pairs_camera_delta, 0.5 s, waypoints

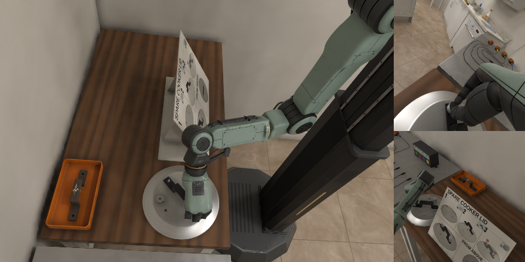R 2 251 961, -14 55 83, 12 84 -53, 0, tips 20 43 149, 22 70 150, 8 53 90, -14 49 80. Base. Camera 1862, 13 -54 -83

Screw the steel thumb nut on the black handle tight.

position x=-1 y=+5 z=+7 rotation rx=+5.5 ry=-21.2 rz=-33.7 thumb thumb_x=-1 thumb_y=-1 thumb_z=+0 index index_x=+0 index_y=+0 index_z=+0 middle middle_x=+0 middle_y=+0 middle_z=+0 ring ring_x=+0 ring_y=+0 ring_z=+0 | base forward=+0 left=+0 turn_left=+0.0
